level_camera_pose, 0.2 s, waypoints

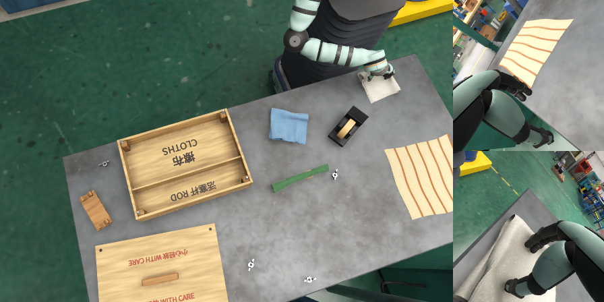R 628 1225 716, 1 100 0, 97 -1 24, 55, tips 13 6 104, 17 73 105, 4 73 105. L 850 1108 619, 0 99 10, 4 -10 99, 60, tips 12 -3 105, 18 -75 105, 3 -75 105. Base. Camera 2091, 1 95 31, 100 -1 0
R657806429501600500597499524055t500500500i500500500m500500500 L713777405500599510504490599060t500500500i500500500m500500500 B500500500

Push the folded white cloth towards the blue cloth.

R652806430501600500597499524055m500499500 Lt500501500
